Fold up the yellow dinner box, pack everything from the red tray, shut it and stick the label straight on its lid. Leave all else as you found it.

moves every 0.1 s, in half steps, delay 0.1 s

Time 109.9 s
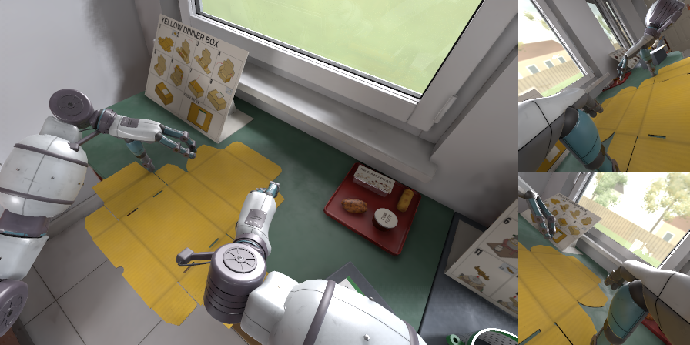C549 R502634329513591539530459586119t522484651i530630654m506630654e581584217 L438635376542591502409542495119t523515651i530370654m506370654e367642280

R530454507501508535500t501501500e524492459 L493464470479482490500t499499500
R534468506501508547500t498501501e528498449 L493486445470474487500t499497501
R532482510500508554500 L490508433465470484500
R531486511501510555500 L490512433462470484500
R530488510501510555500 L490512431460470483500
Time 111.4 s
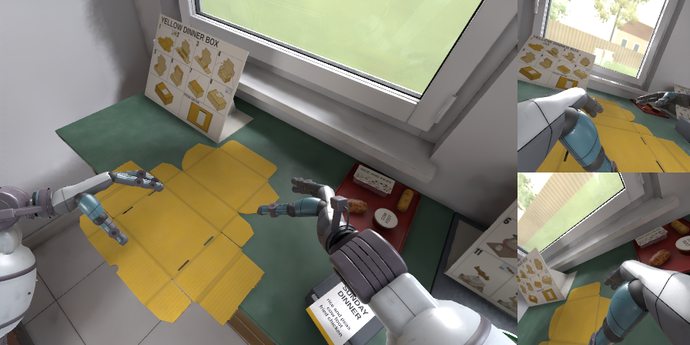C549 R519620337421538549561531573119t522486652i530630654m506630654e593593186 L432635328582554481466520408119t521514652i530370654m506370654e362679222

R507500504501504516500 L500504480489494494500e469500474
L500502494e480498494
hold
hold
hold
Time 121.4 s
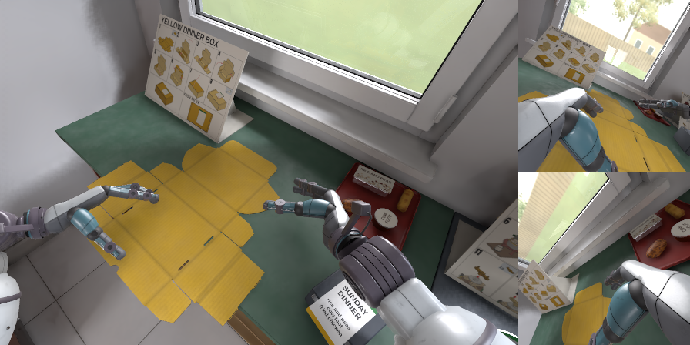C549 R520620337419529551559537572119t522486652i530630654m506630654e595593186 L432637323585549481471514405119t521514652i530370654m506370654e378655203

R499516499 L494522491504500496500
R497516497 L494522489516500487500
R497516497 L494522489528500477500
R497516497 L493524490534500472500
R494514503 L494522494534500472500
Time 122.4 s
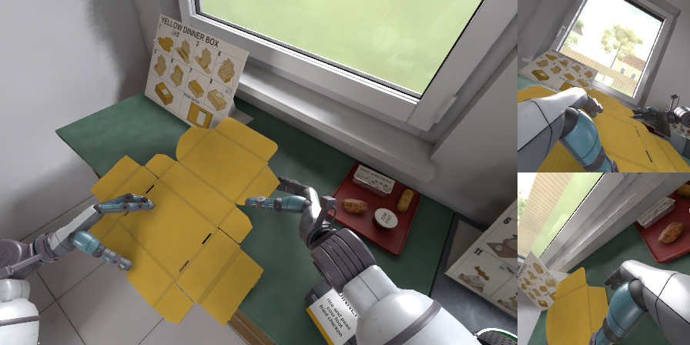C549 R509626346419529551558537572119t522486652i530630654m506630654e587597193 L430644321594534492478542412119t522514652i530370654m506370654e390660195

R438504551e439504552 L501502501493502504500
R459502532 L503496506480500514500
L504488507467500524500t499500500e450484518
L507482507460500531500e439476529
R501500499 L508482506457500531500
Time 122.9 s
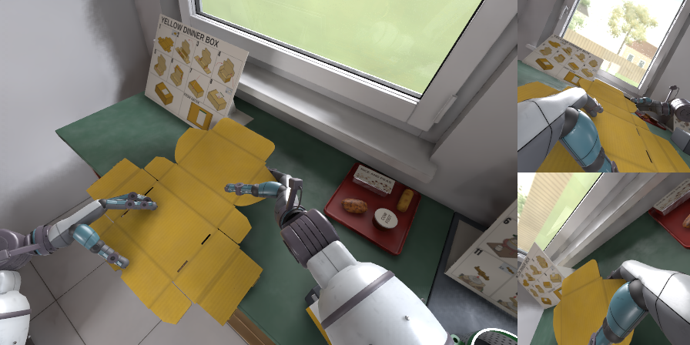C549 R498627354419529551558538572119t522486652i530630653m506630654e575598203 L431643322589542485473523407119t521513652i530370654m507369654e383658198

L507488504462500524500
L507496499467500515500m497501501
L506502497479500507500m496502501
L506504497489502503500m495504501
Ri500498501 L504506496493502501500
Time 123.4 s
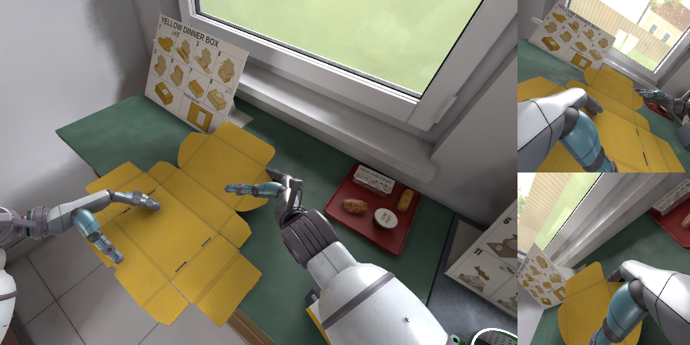C549 R498627354419528551558538572119t522486652i530631653m506630654e575599203 L432640322583550473472496404119t521514652i530370654m509366654e372652206

Lm494506501
Lm494507501
hold
Ri501500500 L503510497m494508502
Lm494509502
hold
Lm493510502
Ri501501500
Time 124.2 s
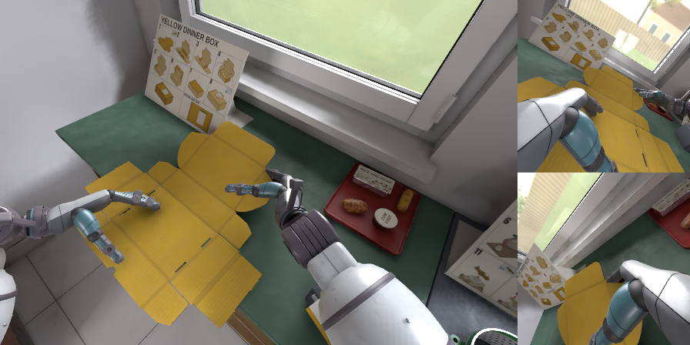C549 R498627354419528551558538572119t522486652i530629654m506630654e575599203 L432639322583550474472496404119t521514652i530370654m507367654e373652205

Lm494510502
Lm494511502
hold
Lm494512502
hold
hold
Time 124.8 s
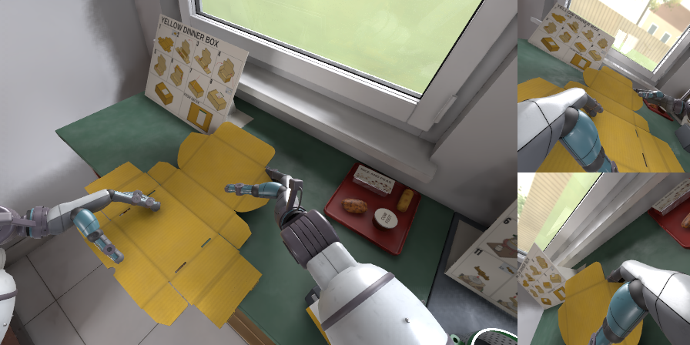C549 R498627354419528551558538572119t522486652i530630653m506630654e575599203 L432639322583550474472497404119t521514652i530370654m506370655e373652205

Lm494511501
hold
Ri500501500
Ri499500500
Ri500499500
hold
hold
Lm493509501
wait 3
Lm494508501
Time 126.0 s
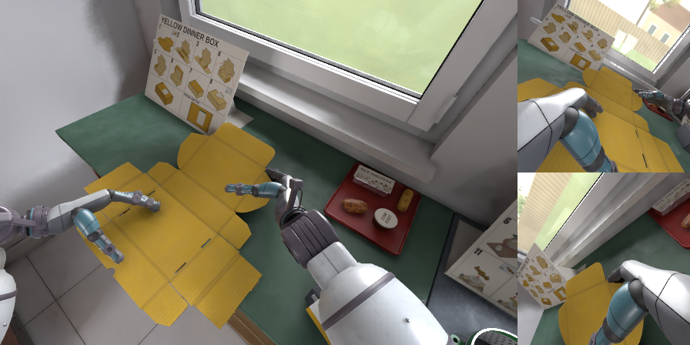C549 R498627354419528551558538572119t522486652i530629653m506630654e575599203 L432639322583550474471497404119t521513652i530370654m506370654e373652206

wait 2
Ri501498500
Ri501497501
Ri501496501
Ri501495502 Lm494507501
R493478493i500493502 L501516496
R485446479i500493502 L500522497
R475418466503500500500i500493502e524488487 L501522496
R470410459504500501500i500494502e527484487 L503520497
R465412450506500500500i500495501 Lm492506501
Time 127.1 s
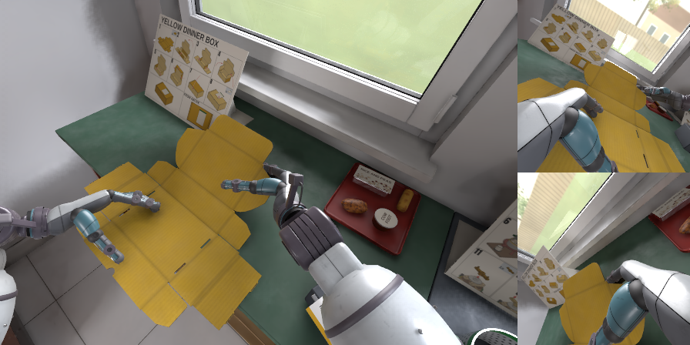C549 R496617350419528552559537572119t522486652i530623655m506630654e578598202 L432639322583550474471497404119t521513652i530370654m507371654e373652205

R459420442508500497500
R454432433510500496500i500499500e514510480
R448442428511498494500i500499500e511512480 Lm491505501
R447454421511498492500i500500499e507520479
R445466416513498490500i500498500e503526477 Lm491504502
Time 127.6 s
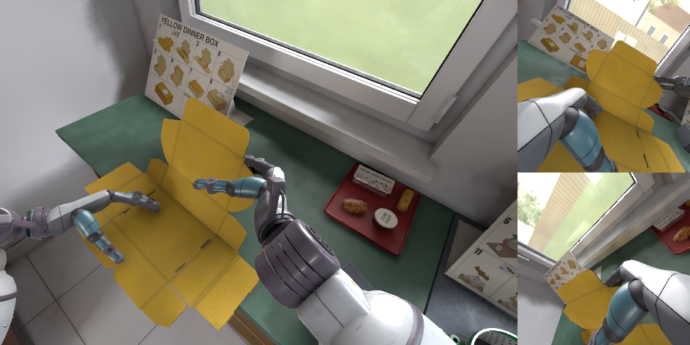C549 R484595331420527554560529574119t522486652i530620656m506630654e582600196 L432640322583550474471498404119t521513652i530370654m507371654e373652205

R442482414516498487500i500497501e499530479
R438494412516498485500i500496502e494534480
R435508412514498483500i500495502e489538483 Lm490504501
R437516413516498482500i499499500e485538484 Lm490503500
R437526416514498480500i499500499e480542483
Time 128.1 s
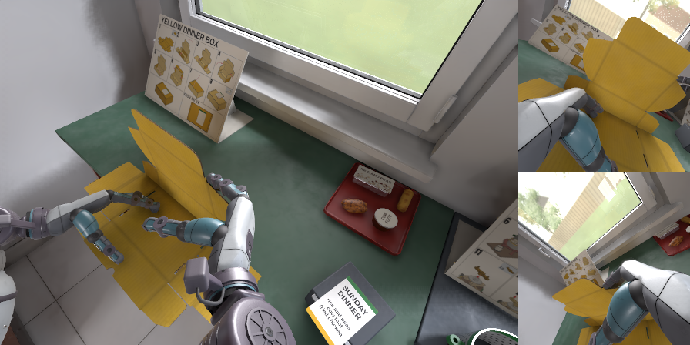C549 R471592310424529557563512577118t522486652i530618657m506630654e581607192 L432639322583550474472498404119t521513652i530370654m507371655e373653205

R437538419514498480500i499503499e475546483
R437552425516498482500e470552479
R439564430516498482500i500500501e469558472 Lm490503501
R448568439516500485500i500506498e469558466
R455572449516500487500i501508498e472556463 Lm490502501
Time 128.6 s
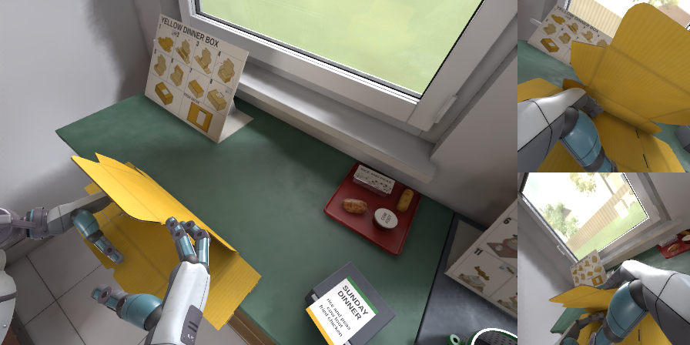C549 R454603287429534562562488577119t522486652i529621656m506631654e573622185 L432639322583550474471498404119t521513652i530370654m506371655e373652205

R462570459513498490500i501508498m499498500e476550465
R469566469509498492500e479542467
R497516500500500500500e497506494
R527454538487500510500m499496501e520462528 Lm489502500
R552418572477500517500i500501500m498495501e537432548
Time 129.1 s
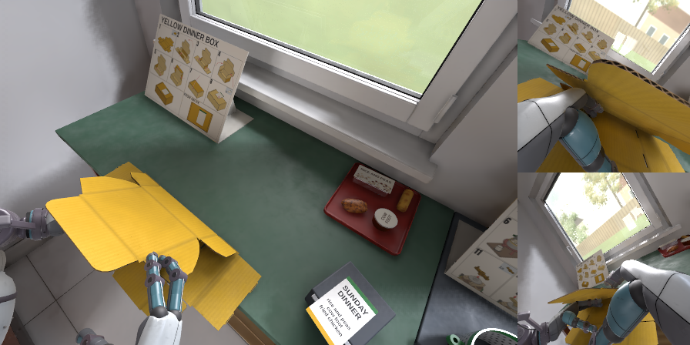C549 R448614279432533565561477576119t522486652i530629654m507633654e570629179 L432639322583549475472498404119t521513652i530370654m506370655e373653205

R563414587477498520500e539422548 L503520500
R570430594479498521500e539426537
R575444601479500524500e537432528
R580464606479502524500e531440523 Lm490501500
R582480608479502524500m500501500e528448517
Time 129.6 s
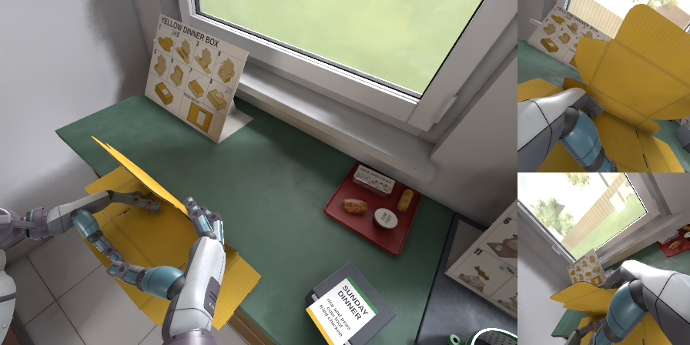C549 R465594303425531558562506578119t522486652i530630654m505629654e581608191 L432639322583550474471498404119t521513652i530370654m506370654e373652205

R597502581483500517500e542454495
R616520543486500506500m501501500e562458463
R620544505490500496500e570468442
R608566483492500491500e562482432
R571596475492502486500e537508441 Lm490501501
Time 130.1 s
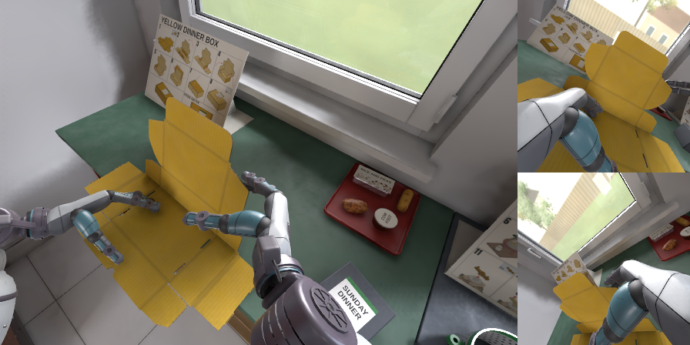C549 R492598315422532554561520576119t522486652i530630653m506630654e595599181 L432639322583550474471498404119t521513652i530370654m506370654e373653205

R531616475492506486500e507534459
R503628475492508486500e487550470
R496624476492508486500e482552473
R497590483494504489500e485536482
R499550490497502494500e493520490
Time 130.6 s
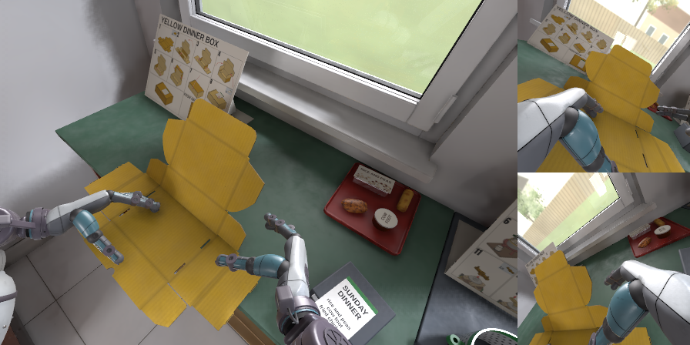C549 R499627308430545555567518572119t522486652i530630653m506630654e594609173 L432639322583550474471498404119t521513652i530370654m506370655e373652205

R500516500
hold
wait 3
Lm490500500
R500506506
hold
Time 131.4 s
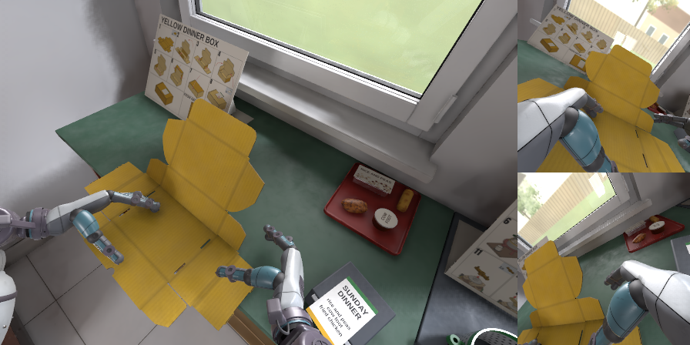C549 R499630307430546555568517571119t522486652i530630653m506630654e594610172 L432639322583550474471498404119t521513652i530370654m506370655e373653205

R500506506
hold
hold
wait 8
Re484526490
Re473548482
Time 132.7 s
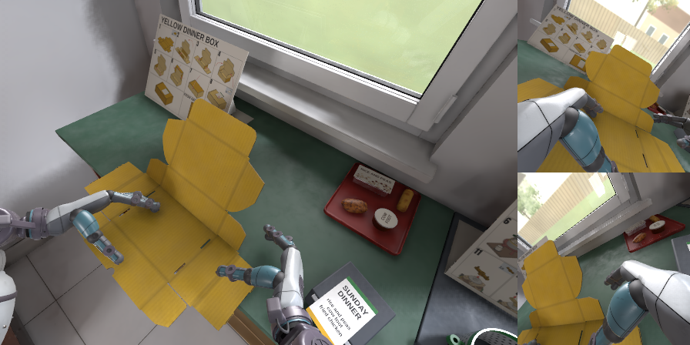C549 R499631307430546555568517571119t522486652i530630653m506630654e593610173 L432639322583550474471498404119t521513652i530370654m506370655e373653205

Re465558479
R500504503e463556480
Re460556480
Re458554480
Re453554481
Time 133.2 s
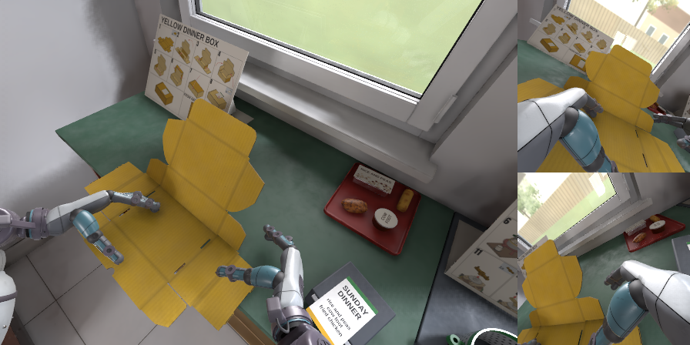C549 R499631307430546555568517571119t522486652i530630653m506630654e583626166 L432639322583550474471498404119t521513652i530370654m506370654e373653205

Re460542486
hold
Lm491500500
hold
hold
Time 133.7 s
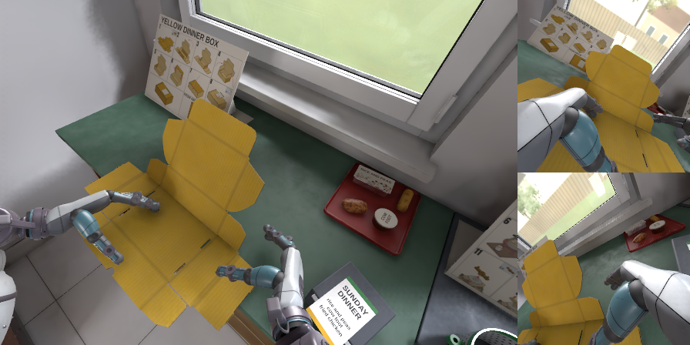C549 R499631307431546555568517571119t522486652i530630653m506630654e578631165 L432639322583550474471498404119t521513652i530370654m506370654e373653205

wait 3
R500504503
hold
R490504507494502500500t499507502i500495501m500498500
R466502520484510504500t499511501i500491501m500494500
R442502532475518506500t500513501i500489501m500491500
R431502538472520506500t500512500i500490500m500489500
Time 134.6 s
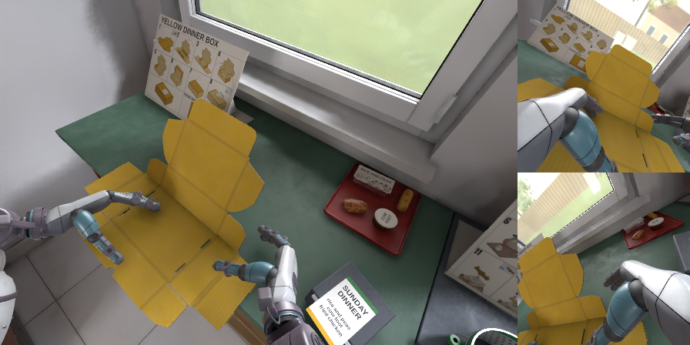C549 R495631309432548555571523567109t521495653i530622655m506626654e575632168 L432639322583550474471498404119t521513652i530370654m506370654e373653205

R435502528476518504500t500510500i500490500m500489500e429500573
R449502503483512503500t500505500i500490500m500489500
R460500477t500506500i500495500m500490500
R466496466i500501500m500495500
R463490469t500501500i500499500m500501500e489508497
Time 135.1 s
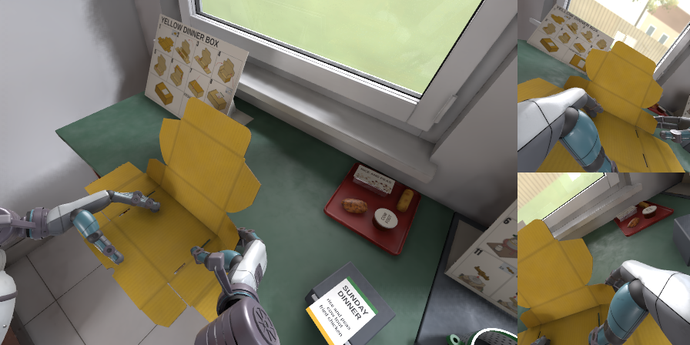C549 R481631309436554555576534555081t521508653i530611655m506609654e560635180 L432639322583550474471498404119t521513652i530370654m506370654e373653205

R459486479t500506500i499494500m500499500e484504507 Lm490499501
R456486490t501515500i499487500m500496500e477502517
R453486507t501522499i500483500m500493499e469498528
R453488521t500496500i500499500m500498500e465494535
R455498534t499488500i501505500e462494535
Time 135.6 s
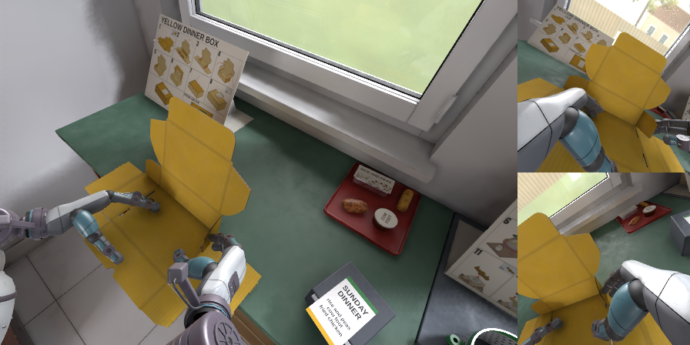C549 R469626307436554555576534555058t522524653i530600655m506604654e553635185 L432639322583550474471498404119t521513652i530370654m506370655e373653205

R462508541i500508500e465494532 Lm490499500
R472514545i500505500e469492528
R480516545e474492523 Lm490499499
R489518542e480494520
R496518535e486496514
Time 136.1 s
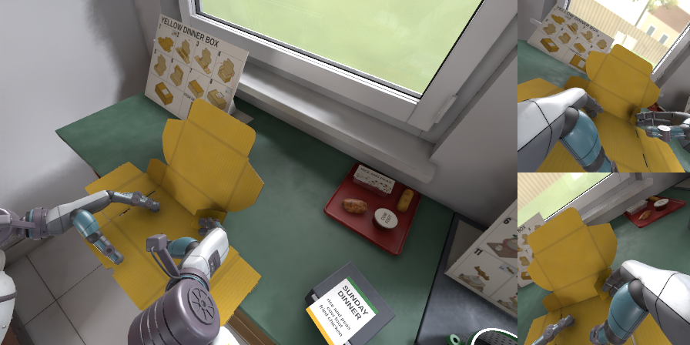C549 R462629317436554555576534555077t521510653i530608655m506606654e546633192 L432639322583550474471498404119t521513652i530370654m506370654e373653205

R499512521i501500500e493498507
R503502500e503500497 Lm489500500
R514492469i500499500e520506480
R521488442e531514466
R509488424i500499499e527520459
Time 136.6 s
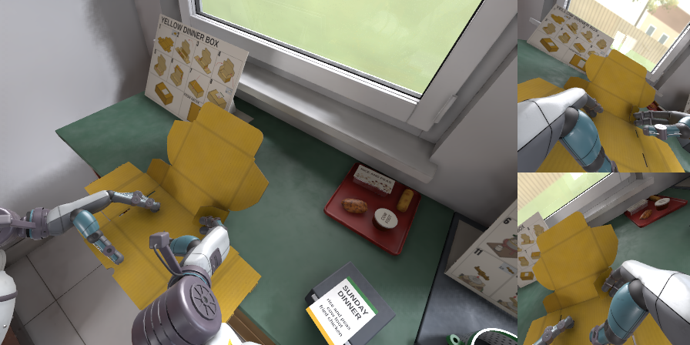C549 R464628315436554555576534555077t521510653i530608655m506606654e546634192 L432639322583550474471498404119t521513652i530370654m506370654e373652205

R488496417i500499500e513524459
R468498414e499526465
R464502426500492497500e506518472 Lm490500501
R480500463503470492500e544488487
R500500497506448486500e582456500
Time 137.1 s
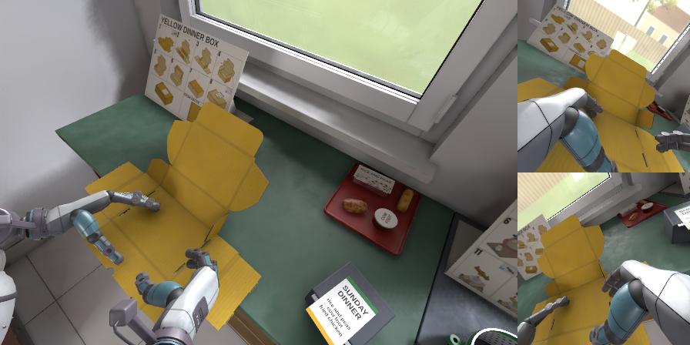C549 R459627294434555551573531561076t521510653i530606655m506606654e553638182 L432639321583549474471498404119t521513652i530370654m506369655e373653205

R511498511507436484500
R511498511507434484500
R508496511507434484500e585418523
R507494513509434483500
R508494517509434483500
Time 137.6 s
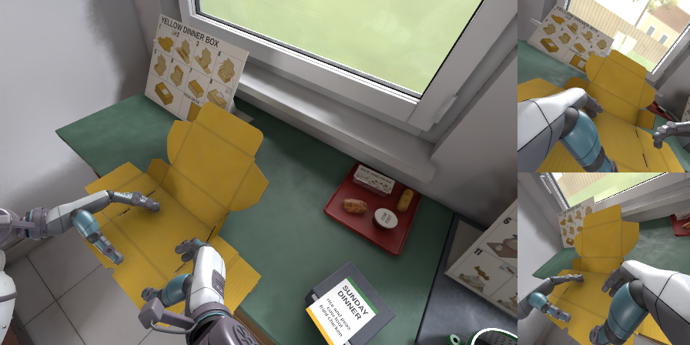C549 R460626294425565514532516593076t521510653i530606655m506606654e574620187 L432639322583550474471498404119t521513652i530370654m506370655e373653205

R508496517507434484500
R508496520507434484500
R510496524507434484500
R508494528507434484500 Lm490499500
R510496533507436484500
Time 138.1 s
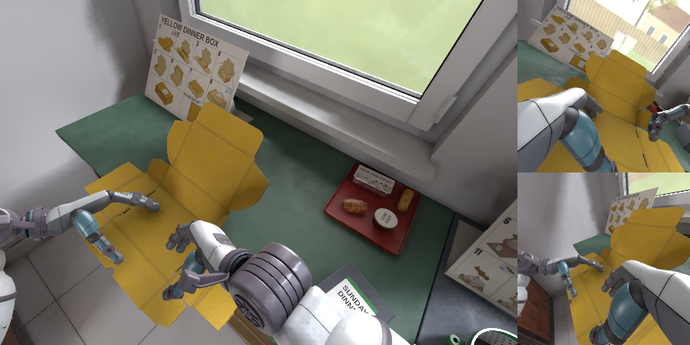C549 R463625297439576478477509597076t521510653i530606655m506606654e579600199 L432639322583550474471498404119t521513652i530370654m506370655e373653205

R510496538509436483500 Lm490499499
R510498541509436483500
R507498544509434483500
R508500542507436484500
R508500540507440484500e416444569
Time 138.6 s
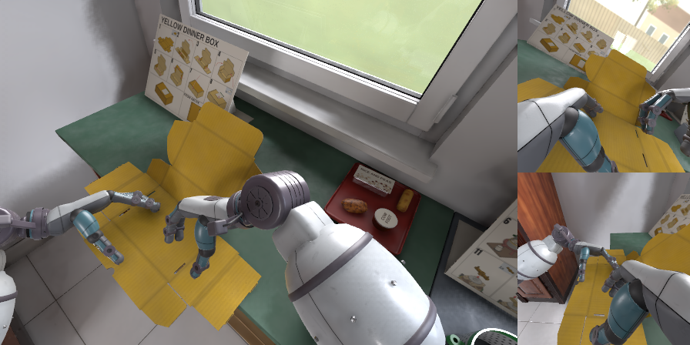C549 R467625306470586458428509569076t521510653i530606655m506606654e562589217 L432639322583550474471498404119t521513652i530370654m506370654e373653205

R508502534507448484500
R503502523506466489500 Lm490500501
R501504513
R503502506500496497500
hold
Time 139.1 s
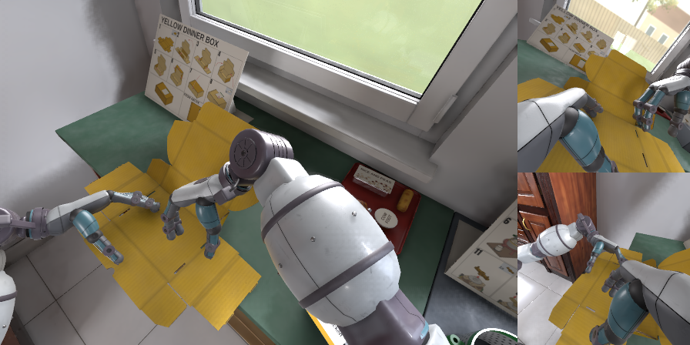C549 R468625310488589456414512549076t521510653i530606655m506606654e551582225 L432639322583550474471498404119t521513652i530370654m506370654e373652205

hold
hold
hold
hold
hold
hold
hold
hold
Lm490499500
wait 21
R510510513499498504500t500503500i500497500m500497500
R520516523497498506500t500507500i500493500m500493500
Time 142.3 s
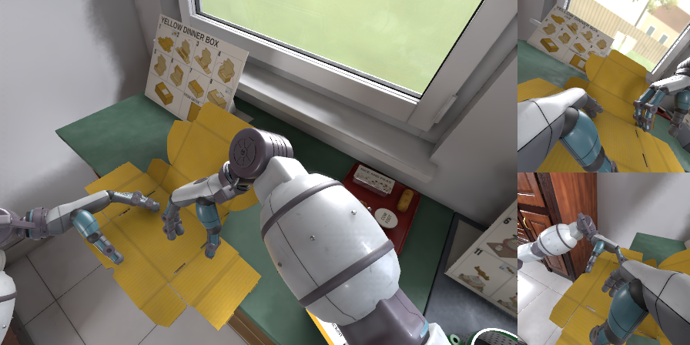C549 R469625310489589456414513549076t521510653i530606655m506606654e550582226 L432639322583550474471498404119t521513652i530370654m506370654e373652205

R524518527496496507500t500510500i500490500m500490500
R521516527497496506500t500511500i500489500m500489500
R517518523499498504500t500510500i500489500m500494500
R515518518500498503500t500508500i500495500m500495500
R514518517t500502500i500496500m500496500e490492507
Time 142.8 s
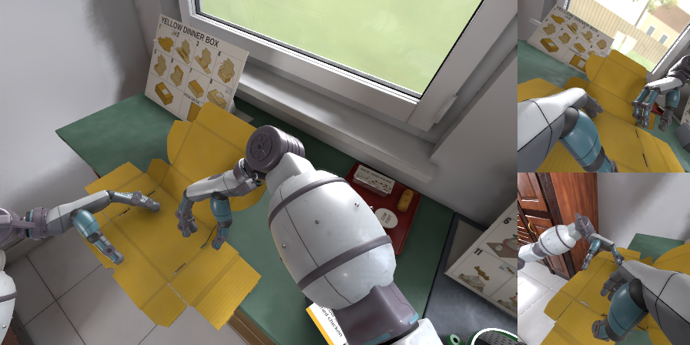C549 R474628316485587454412509546048t521524653i530591655m506593654e544582228 L432639322583550474471498404119t521513652i530370654m506370654e373652205

R511516517499500501500t500498500i500499500m499500500e491486508
R508514514t500503499i500496499m500499499e493484510
R508514514t500501500i500499500m500499500e493486507
R508514514t500502500i500498500m500499500e490488507
R508516514t500506499i500497500m500498500e490490507
